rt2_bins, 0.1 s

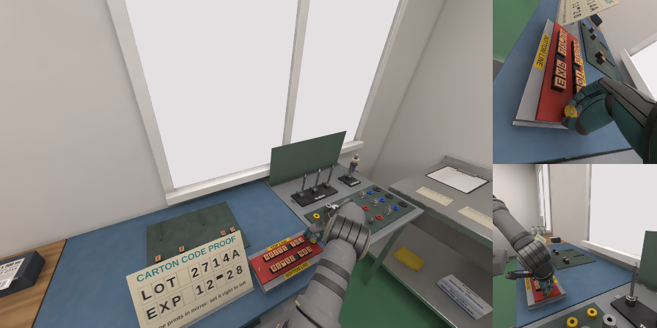R 341 -368 44, 0 0 -100, 51 86 0, 17, tips 12 24 104, 18 54 104, 3 53 103. Base. Head -26 31. Camera 19 117 743, 77 -38 -52, -45 -90 0

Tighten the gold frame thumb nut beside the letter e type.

0 128 128 128 128 128 122 251 128 128 128 128 128 128 128 128 128 128 128 128 128 128
